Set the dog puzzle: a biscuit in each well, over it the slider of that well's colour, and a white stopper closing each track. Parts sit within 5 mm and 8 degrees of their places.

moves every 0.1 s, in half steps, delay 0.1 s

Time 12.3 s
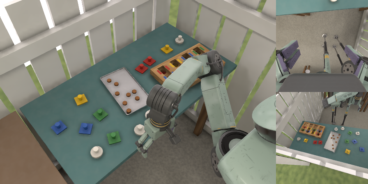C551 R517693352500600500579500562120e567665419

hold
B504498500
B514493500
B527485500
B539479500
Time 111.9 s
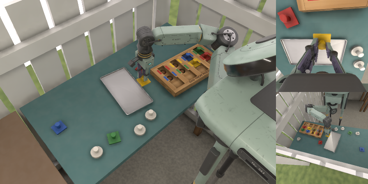C551 R513723460499600501555501417021e605677467

R612498529500498497500
R614500529500496497500
R614500529e602504435
R613502530498498499500e597500425
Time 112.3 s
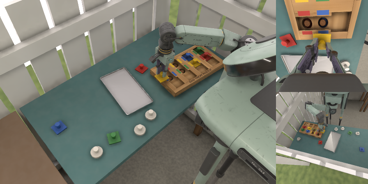C551 R536723466499600501557501418021e627681457

R613506530498498499500e590498419
R605510528498496499500e577500421
R593512524e561508434
R574512518501498498500e545514449
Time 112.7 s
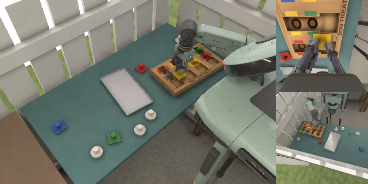C551 R559724472499600499559500419021e644682441

R548512512501498498500e527504465
R526508506e514494478
R510504503
hold
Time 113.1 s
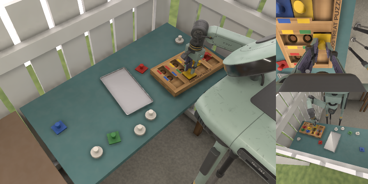C551 R568726474500600500560500420021e648683436

hold
hold
R500502500
R500508500
R500518500500498500500
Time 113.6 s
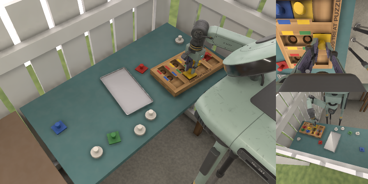C551 R568726474500600500560500420021e648682436

R500522500
R500518500
R499512502
R491506511
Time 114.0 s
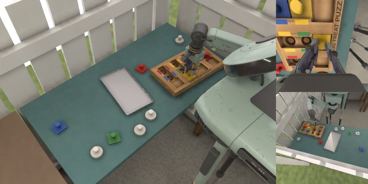C551 R568730474500600500560500420021e648685436

R482502524
R464500548
R450500568
R443500577
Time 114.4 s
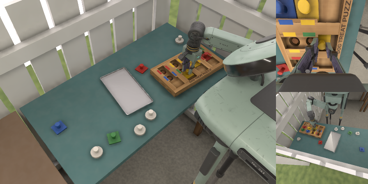C551 R564731479500600500560500420021e645684441

R444498576
R457498558
R471500538
R487500518
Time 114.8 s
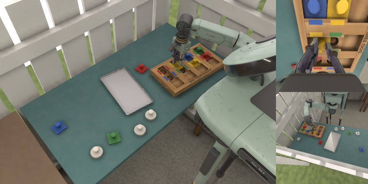C551 R553731495500600499560499420021e631683454

hold
hold
hold
R500500500500500500510
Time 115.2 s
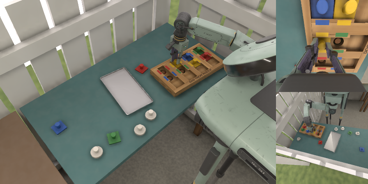C551 R552731496500600500560500420021e631683455

R500500500500500500507
hold
hold
R500492497500500500508
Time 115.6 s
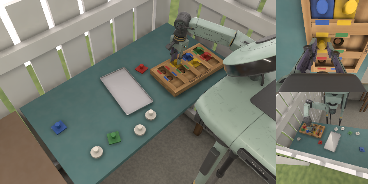C551 R552731496500600500560500420028e631683455

R498478496500502500500
R489470482500504500500
R473470464500506500500
R457474440500506500500
